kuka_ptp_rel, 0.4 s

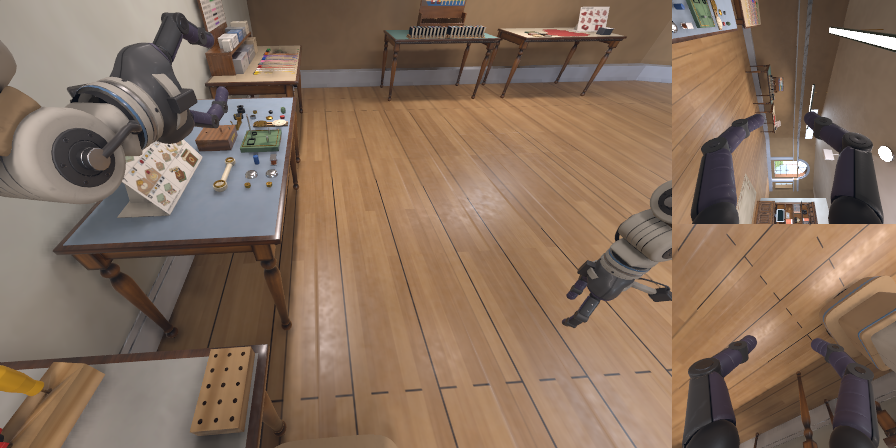R joints 74 66 -85 68 -78 -3 -46, 359 -554 120, -1 -1 -100, -75 67 0, 64, tips 0 -41 146, 0 40 146. L joints 117 29 -87 130 -85 -61 -1, 511 131 572, 97 -24 -1, 1 1 100, 47, tips 0 32 146, 0 -31 146. Torso joints 577. Base. Head -4 44. Camera 100 -8 671, 72 -5 -70, -7 -100 0

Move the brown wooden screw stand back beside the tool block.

R: PTP_REL {A1 -0.05, A2 -0.11, A3 -0.04, A4 -0.20, A5 0.07, A6 0.03, A7 -0.09}
R: GRIP(63.9)
L: PTP_REL {A1 1.15, A2 -1.14, A3 -2.90, A4 0.23, A5 0.28, A6 1.21, A7 5.08}
L: GRIP(63.9)
L: SET_thumb({thumb_x 0.0, thumb_y 12.7, thumb_z 0.0})
L: SET_index({index_x 0.0, index_y -12.8, index_z 0.0})
